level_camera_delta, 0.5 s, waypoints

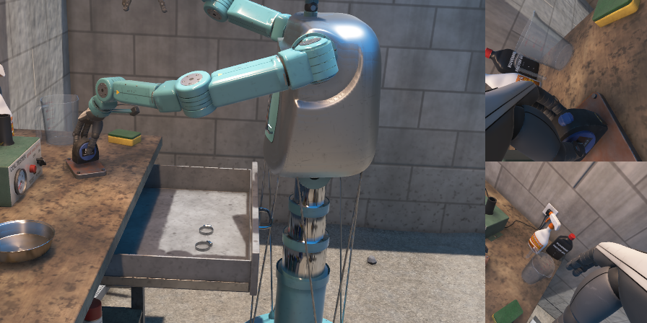R -291 200 1909, 0 100 0, -100 0 2, 96, tips 15 -12 123, 21 106 124, 4 106 125. L -430 581 1660, -19 97 -17, 65 0 -76, 25, tips 16 -26 124, 21 -67 125, 4 -67 125. Camera 799, 2 34 94, 100 -5 0

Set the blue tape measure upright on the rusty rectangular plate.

R500500500 L500513501500500500485t504461482i499526489m501516494
